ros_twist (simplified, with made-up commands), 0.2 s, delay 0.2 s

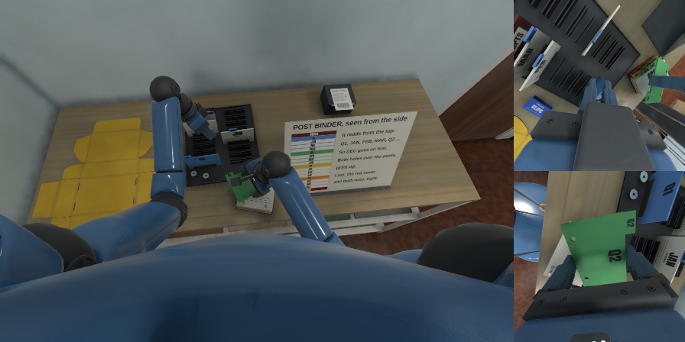R 381 25 111, 16 33 -93, 81 50 31, 89. L 538 165 169, 1 -35 -94, -78 -59 21, 15. Base. Head 0 66. Camera 90 0 855, 41 0 -91, 0 -100 0

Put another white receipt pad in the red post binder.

right_twist: {linear: {x: 0.000, y: -0.014, z: -0.021}, angular: {x: -0.48, y: 0.47, z: -1.29}}
right_gripper: {position: 0.079}
left_twist: {linear: {x: 0.238, y: 0.053, z: -0.054}, angular: {x: 0.59, y: -0.14, z: -0.89}}
left_gripper: {position: 0.015}
cmd_vel: {linear: {x: 0.000, y: 0.000}, angular: {z: 0.00}}
head: {pan: 0.00, tilt: 0.00}
